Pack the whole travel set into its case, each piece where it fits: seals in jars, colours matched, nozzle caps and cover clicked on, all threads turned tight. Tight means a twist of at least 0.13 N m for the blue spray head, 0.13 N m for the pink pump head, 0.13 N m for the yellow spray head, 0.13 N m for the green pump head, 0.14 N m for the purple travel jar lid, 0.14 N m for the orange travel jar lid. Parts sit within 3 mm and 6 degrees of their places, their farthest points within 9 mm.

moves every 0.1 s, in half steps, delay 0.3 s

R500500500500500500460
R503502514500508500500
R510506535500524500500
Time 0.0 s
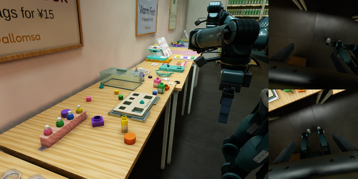C522 R610538507500600500546500589110e650495569 L566563359499600500546500589110e570519434

R518512560500540500500
R523516581500552500500
R525518591500560500500
R526518595500562500500
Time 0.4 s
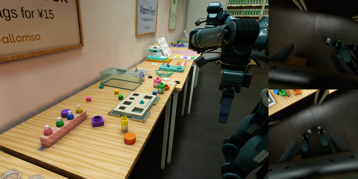C522 R612539513500600500556500583087e653495571 L566563359499600500546500589110e570519434

R525518593500560500500e583514532
R525518591502558500500
R521514575502550500500
R517510556500538500500
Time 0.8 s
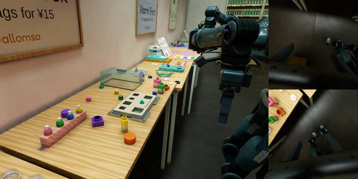C522 R618543533500600499587500549070e670500581 L566563359499600500546500589110e570519434

R510506533500522500500
hold
R500500502
R500500500500500500500
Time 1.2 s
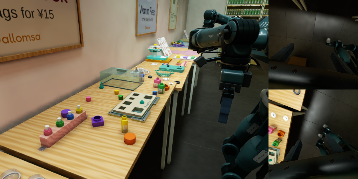C522 R622546547500600499599500517070e684503585 L566563359499600500546500589110e570519434

hold
hold
L500498498498502500500
L499494496498504500500
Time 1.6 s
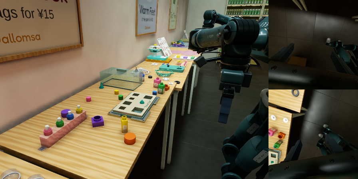C522 R622546548500600499599500515070e685503586 L566563359499600500546500589110e570519434

L501490494496508499500
L500488492494510499500e500510502
L499484488492514500500e500514502
L499478486489516498500e500512502
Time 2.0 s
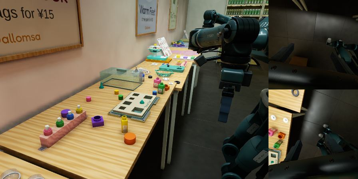C522 R622546548500600499599500515070e685503586 L566562359499600499548502588110e570518434

L499474486487520497500e502514502
L497472486485522497500e503516503
L496468484483526498500e503514503
L496464484482528494500e502518500
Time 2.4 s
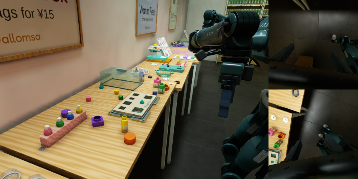C522 R622547548500600499599500515070e685504586 L566558356500600491557507582110e570520434

L497458486480532492500e503518503
L495456487480534492500e503518503
L493452489477536489500e504522501
L492446492475540487500e505524503
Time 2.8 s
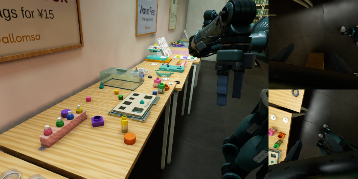C522 R622546548500600499599500515070e685503586 L565550353500598478573515566110e570524434

L489446498474542483500e507528503
L488442503473544482500e506528501
L487438507470546478500e508530500
L487438513469548474500e509532502
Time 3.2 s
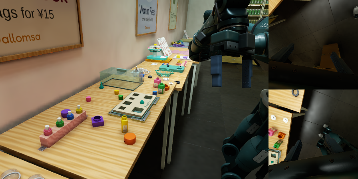C522 R622547548500600499599500515070e685504586 L563538351499592461590518539110e571529435

L485438522469550470500e509530504
L482438531466550467500e511532504
L480438539463550463500e515538501
L480440548462550459500e516540500
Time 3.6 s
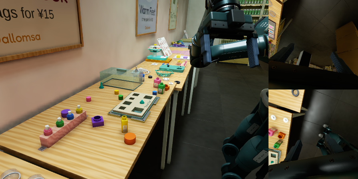C522 R622547548500600499599500515070e685503586 L560525353497581441600504501110e573535435

L480444556461550456500e516538500
L480448564460550452500e517536502
L480454574457548448500e519536502
L480460585454548445500e520540499
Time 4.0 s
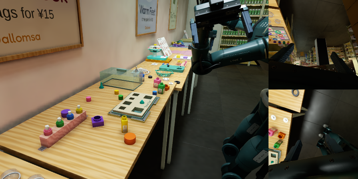C522 R622546548500600499599500515070e685503586 L556511363491562422590470467110e576543436

L482468592452546441500e522540499
L486474598449542440500e524540497
L490482601446538436500e524540490
L495488602440534436500e522542481
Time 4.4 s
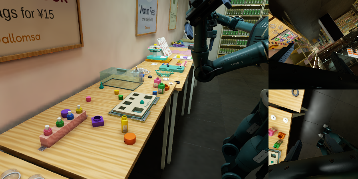C522 R622547548500600499599500515070e685503586 L552501381480538410553426457110e580551436

L496494597435526439500e517540465
L495500585427514443500e509538440
L493500561423500452500e498530410
L495496532423484466500e489518392
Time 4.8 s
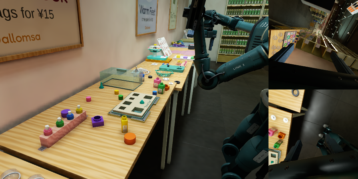C522 R622547548500600499599500515070e685503586 L550497403466509406501401490110e586561434

L504482509422468483500e489506381
L522464499418454498500
L542450511410440510500
L553450535410434519500e507486396
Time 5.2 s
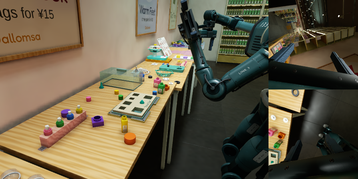C522 R622547548500600499599500515070e685503586 L549496415467466412468416544110e586567416

L555464561413434524500e513486413
L547486581416434526500e515482421
L536508592418432527500e516478425
L520534598422430528500e515474431
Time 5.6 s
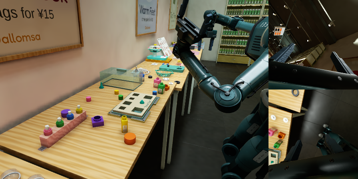C522 R622546548500600499599500515070e685503586 L558486420507415448446453570110e586565391

L504558600425430530500e514470437
L489578593428432533500e515468441
L475594580429436539500e512464446
L470602564432442544500e507460451
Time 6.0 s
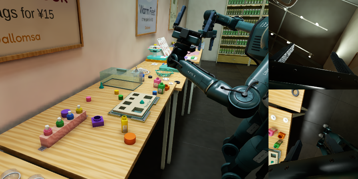C522 R622546548500600499599500515070e685503586 L565490441535408518418480554110e589561375

L472602549438450551500e503456458
L482596537446464558500
L502584526452482567500
L529568520456502570500e481446488
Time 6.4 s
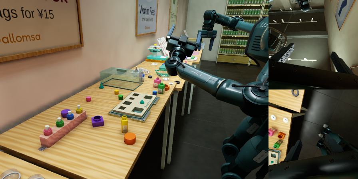C522 R622547548500600499599500515070e685504586 L560511457535445576407472523110e592553363

L548554512462516566500e478448495
L552544502466526559500e480456501
L548540493468530550500e479458505
L540538485471528546500e482460504
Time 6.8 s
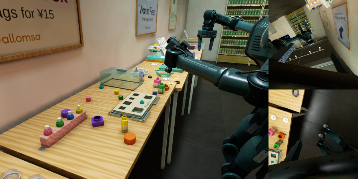C522 R622546548500600499599500515070e685503586 L562528463542494590428438530110e589543358

L530536477471526544500e486466503
L518536471471524542500e488466503
L508534465470522540500e492466500
L499532461470520540500e493462497
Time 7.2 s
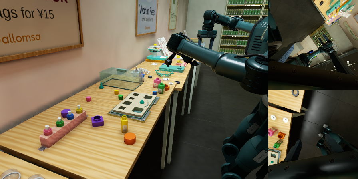C522 R622546548500600499599500515070e685503586 L572537461555533577464427558110e585533359

L493528461471516535500e495464497
L486522458473514533500e498472498
L484518457473514533500e499470496
L480514455474510531500e501474496
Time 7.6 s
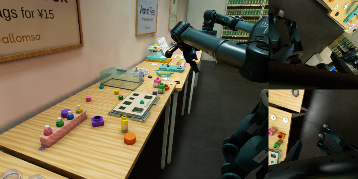C522 R622547548500600499599500515070e685503586 L574545454550565557496436577110e583526359

L478510456474508529500e501478496
L478506458475508526500e501476496
L476504458477506524500e503480493
L477500460478504521500e503482495
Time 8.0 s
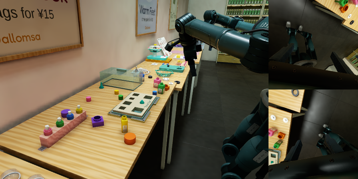C522 R622546548500600499599500515070e685504586 L570548444536585538517454587110e583519358

L477498462480504521500e505482497
L480496466482502519500e505482497
L480494468483502516500e505484495
L483492471485502514500
